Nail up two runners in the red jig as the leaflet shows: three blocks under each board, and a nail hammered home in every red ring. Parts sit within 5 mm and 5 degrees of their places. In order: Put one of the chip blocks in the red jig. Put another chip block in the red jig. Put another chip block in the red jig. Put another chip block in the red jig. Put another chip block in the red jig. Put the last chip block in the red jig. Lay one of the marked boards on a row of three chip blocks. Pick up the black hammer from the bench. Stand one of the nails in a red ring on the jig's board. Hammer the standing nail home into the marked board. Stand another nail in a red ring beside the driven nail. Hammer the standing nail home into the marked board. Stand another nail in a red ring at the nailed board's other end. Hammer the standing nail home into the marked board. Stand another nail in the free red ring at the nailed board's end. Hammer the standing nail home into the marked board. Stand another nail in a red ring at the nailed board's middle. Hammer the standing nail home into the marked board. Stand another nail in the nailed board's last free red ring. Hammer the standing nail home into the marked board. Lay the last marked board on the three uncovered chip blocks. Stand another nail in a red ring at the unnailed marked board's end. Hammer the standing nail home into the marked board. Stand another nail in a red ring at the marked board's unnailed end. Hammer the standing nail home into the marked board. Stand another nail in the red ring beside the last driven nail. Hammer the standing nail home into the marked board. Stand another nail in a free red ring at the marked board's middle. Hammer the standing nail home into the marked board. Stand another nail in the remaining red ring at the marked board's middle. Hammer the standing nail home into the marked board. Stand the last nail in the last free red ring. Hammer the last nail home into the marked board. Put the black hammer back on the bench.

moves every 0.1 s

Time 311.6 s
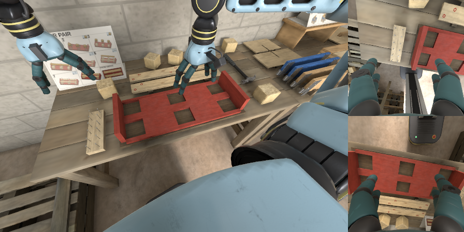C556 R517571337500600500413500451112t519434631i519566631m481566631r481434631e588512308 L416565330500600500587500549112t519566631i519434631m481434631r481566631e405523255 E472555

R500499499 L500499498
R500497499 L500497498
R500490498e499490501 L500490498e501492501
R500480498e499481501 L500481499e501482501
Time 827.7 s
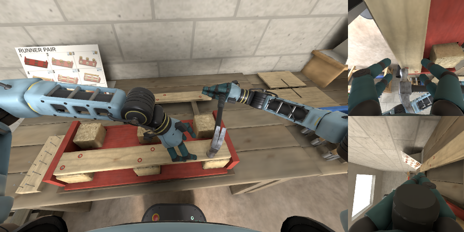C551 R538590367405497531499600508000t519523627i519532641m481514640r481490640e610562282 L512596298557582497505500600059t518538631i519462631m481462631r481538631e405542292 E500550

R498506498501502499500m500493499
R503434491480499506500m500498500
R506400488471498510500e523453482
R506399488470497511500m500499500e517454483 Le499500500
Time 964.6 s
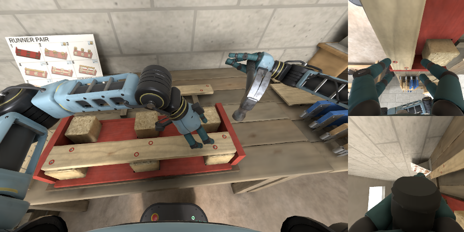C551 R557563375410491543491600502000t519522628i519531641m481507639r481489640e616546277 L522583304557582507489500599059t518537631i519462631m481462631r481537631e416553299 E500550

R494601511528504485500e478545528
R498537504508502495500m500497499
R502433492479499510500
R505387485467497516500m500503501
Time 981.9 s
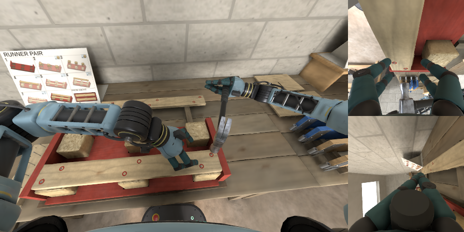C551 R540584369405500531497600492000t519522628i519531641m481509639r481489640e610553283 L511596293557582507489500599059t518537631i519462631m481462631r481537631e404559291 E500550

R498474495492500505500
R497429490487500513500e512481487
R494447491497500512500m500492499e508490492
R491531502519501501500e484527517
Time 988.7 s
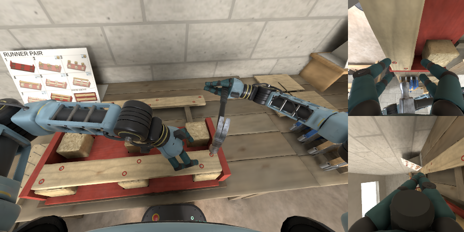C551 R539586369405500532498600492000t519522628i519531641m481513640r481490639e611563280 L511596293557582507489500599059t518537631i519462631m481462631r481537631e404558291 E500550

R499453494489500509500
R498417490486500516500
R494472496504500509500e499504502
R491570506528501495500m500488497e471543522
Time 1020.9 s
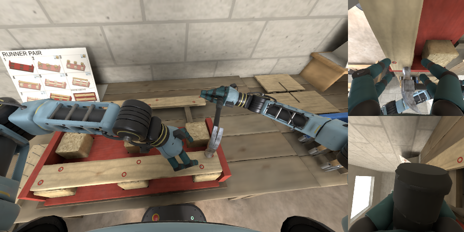C551 R536586363405498531499600501000t519523627i519533641m481514640r481490639e613563276 L511596292557582506489501599060t519538631i519462631m481462631r481538631e403557290 E500550

R499506497504500498500i500449488e497504503
R493591508526502489500i500463494m500491499e476542519
R494591510526502490500i500462494m500497499e476543517
R499514502504501499500i500457492e497506501
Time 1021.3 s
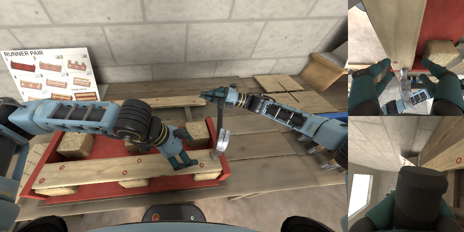C551 R535597365405498531503599514000t519523627i519534641m481511640r481490640e610568280 L511596293557582506489500599060t519538631i519462631m481462631r481538631e403557291 E500550

R504415490474499509500r500499500e521459485
R505394486469498511500i500452490e524450482
R500482496496500501500i500449488m500497499e502493500
R494579506523502490500i500448487e479538515
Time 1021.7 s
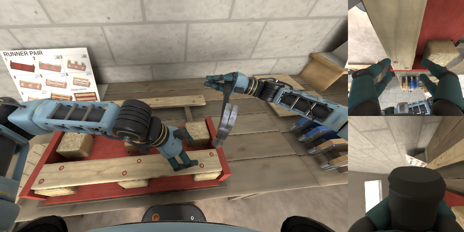C551 R537575363405498531495600493000t519523627i519533641m481514640r481489640e616558277 L511595293557582506489500599060t519538631i519462631m481462631r481538631e403557292 E500550

R494598510527503489500i500445485e475547518
R497536504510502496500i500443484m500499500e491517506
R503433493479499507500i500441482e517466488
R506386486466498511500m500501500
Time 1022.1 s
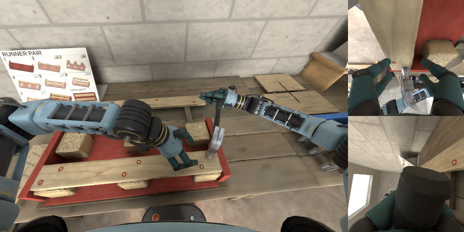C551 R536591364405498531500600507000t519523627i519532641m481510640r481489640e612565278 L511596292557582506489501599060t519538631i519462631m481462631r481538631e403557290 E500550

R502461493489499503500i500440481r500501500
R495565505519502493500m500494499e481533514
R493602510528503489500i500442481m500495499
R496555506515502494500
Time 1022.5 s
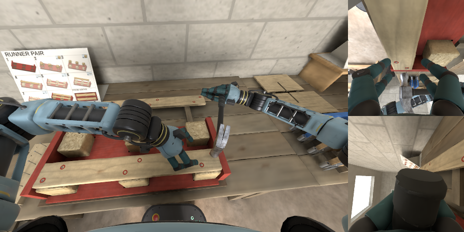C551 R536595365405498532502599512000t519522628i519531641m481512640r481489640e611567280 L511596293557582506489500599060t519538631i519462631m481462631r481538631e403557292 E500550

R502452495485499505500m500498500
R506384485465497512500e526447481
R503438491483499506500i500441480e514471490
R496548503515502494500i500455489m500495499e486523511
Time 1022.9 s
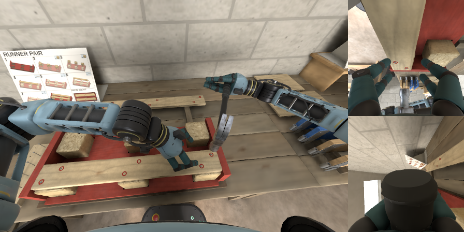C551 R537574363405497531495600492000t519522628i519531641m481516641r481489640e616558276 L511596293557582506489500599060t519538631i519462631m481462631r481538631e403557291 E500550

R493602510528503489500i500456490m500494499e473548520
R495571508i500453489
R501471497491500503500i500449487
R505386487465498511500i500448486
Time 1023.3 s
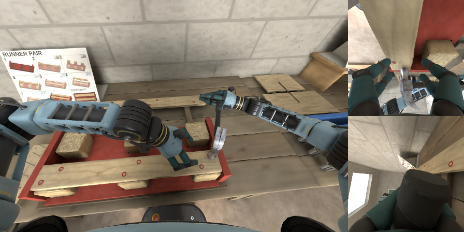C551 R536596365405498531502599510000t519523627i519533641m481510640r481489640e610568279 L511596293557582506489501599060t519538631i519462631m481462631r481538631e403557290 E500550

R503419489478499507500i500445484e519462487
R497529501510501496500i500448486m500495499e490514509
R493598509528503489500i500454489e474545520
R495582509524502491500i500451488
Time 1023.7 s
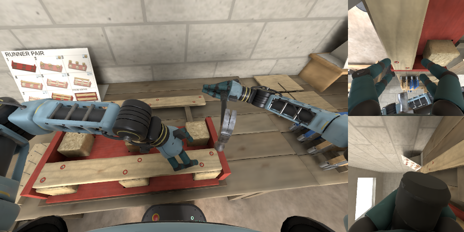C551 R536591365405499531501600508000t519523627i519532641m481511640r481489640e611565281 L511595293557582506489500599060t519538631i519462631m481462631r481538631e403557292 E500550

R500491499497501501500i500448486
R505398488469498510500i500446485
R505404487i500444484
R498506498504500499500i500442483m500498500e496504504
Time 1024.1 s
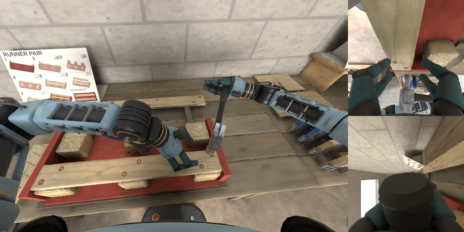C551 R537575363405498531496600493000t519523627i519532641m481517640r481489640e615559276 L511596293557582506489500599060t519538631i519462631m481462631r481538631e403557291 E500550

R493591508526502490500i500454489m500496500e475542519
R494591510526502490500i500451488m500496500e475543518
R498533502506502496500i500449487m500498499e493514504
R503472492482500502500i500445485e512480493
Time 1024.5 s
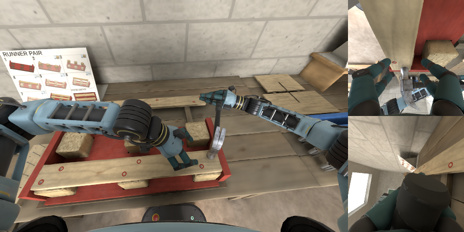C551 R536599365405499532503599513000t519523627i519533641m481511640r481488640e609569279 L511596293557582506489501599060t519538631i519462631m481462631r481538631e403557290 E500550

R505450487474499504500i500444484m500501500e518468488
R505460490480499504500i500442483e512475492
R502481496m500498500
R500495499494500501500i500441482m500494499
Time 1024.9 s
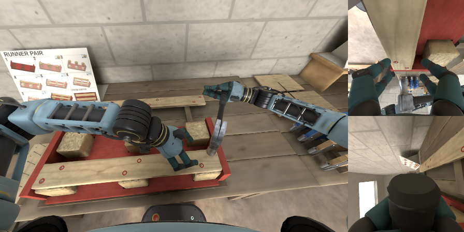C551 R538586363405502531500600492000t519523627i519532641m481518641r481489640e614561277 L511595293557582506489500599060t519538631i519462631m481462631r481538631e403557291 E500550

Ri500442482m500493499
Ri500441481
Rm500490498
R500466497488499504500m500489498
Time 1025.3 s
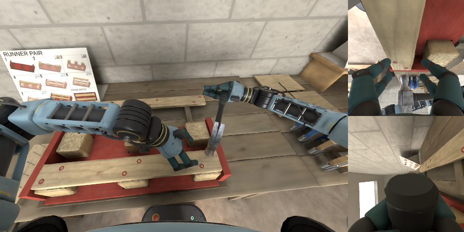C551 R538586363405502531500600493000t519522627i519532641m481518641r481490640e614560277 L511596293557582506489500599060t519538631i519462631m481462631r481538631e403557291 E500550

R503400493472498513500m500486497
R503393492472498515500m500486497
R499473496494499505500m500484496e501492499
R493580506524501492500m500486497e484533518
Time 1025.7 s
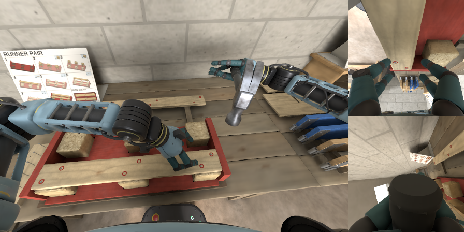C551 R539560362405497530489596474000t519522627i519532641m481507638r481490640e618552274 L511596293557582506489500599060t519538631i519462631m481462631r481538631e403557292 E500550

R490651516546504483500m500491498e466567530
R492625513538504486500m500495499e469558522
R498521500503502498500m500495499e496510503
R504413487471499509500m500501500e524457482
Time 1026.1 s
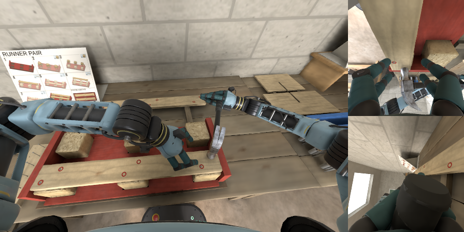C551 R536598365405497531500599511000t519522627i519532641m481502637r481487640e609568279 L511596293557582506489501599060t519538631i519462631m481462631r481538631e403557290 E500550

R508347480452496516500m500507502e532429475
R506377484460497513500m500505501e519447481
R500478496489499502500m500498500e502488499
R494586509524502490500m500497499
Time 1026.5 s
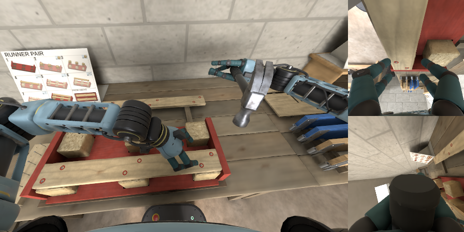C551 R539561362405497530488596473000t519522628i519531641m481512640r481489640e618552275 L511596293557582506489500599060t519538631i519462631m481462631r481538631e403557292 E500550

R491652518547504483500m500497500
R492622511538504486500i500441480
R497519498504501498500i500442481m500496499e496508502
R504413487471499509500i500441480m500497499e523455484
